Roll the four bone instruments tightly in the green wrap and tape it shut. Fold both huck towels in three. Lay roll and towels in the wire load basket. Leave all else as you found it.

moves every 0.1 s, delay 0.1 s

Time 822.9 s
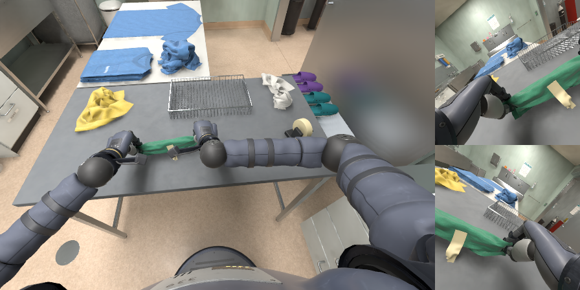C554 R483631357481592535489463592000t514547623i525553626m505549625r487547621l472549609e576591313 L430631347507592539517537409000t514462625i521449626m504450626r487453621l472451609e383603239 E494554

R501499495503500500500 L500499495503500501500
L500499497
R501500498501500500500 L501500498501500500500
hold
L500499499
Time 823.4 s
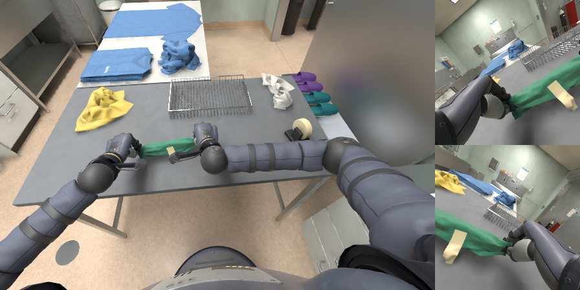C554 R483631355482591538489459591000t514547623i525553626m505549625r487547621l472549609e576592313 L430631345506591542516540410000t514462625i521449626m504450626r487453621l472451609e383604237 E494554

hold
hold
hold
R500499499501500500500 L500500499501500500500
R500499497502500501500 L500500498502500500500
R500500496503500501500 L501500496503500501500
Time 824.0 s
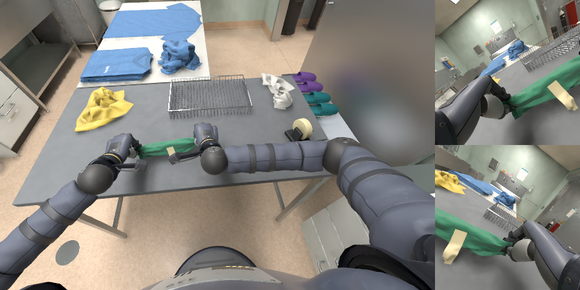C554 R483631355482590539489459590000t514547623i525553626m505549625r487547621l472549609e576592312 L430631345506590543516541410000t514462625i521449626m504450626r487453621l472451609e383604236 E494554

R501500495503500501500 L501500495503500501500
R501500495503500500500 L501500495503500501500
R501500495503500500500 L501501495503500500500
R500500495503500501500e500500500 L500501496504500500500
R500501496503500501500 L500500496504500501500
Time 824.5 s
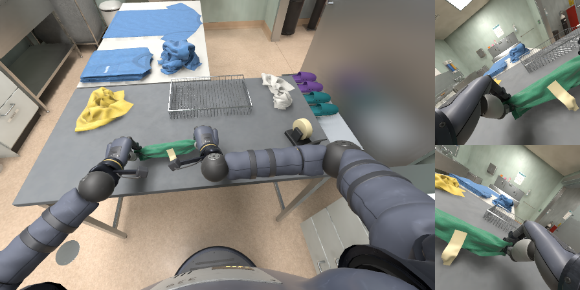C554 R483631353481588544489454588000t514547623i525553626m505549625r487547621l472549609e576594311 L430632343506588548516546413000t514462625i521449626m504450626r487453621l472451609e385605231 E494554

R501501496504500500500 L501500495503501501500e500499493
R501501495504500500500 L501501495503500500500e500499493
R501500495503500501500 L501501496503500500500e502501493
R500500496502500501500 L501501496503500500500
R501500497502500500500 L500500497502500501500
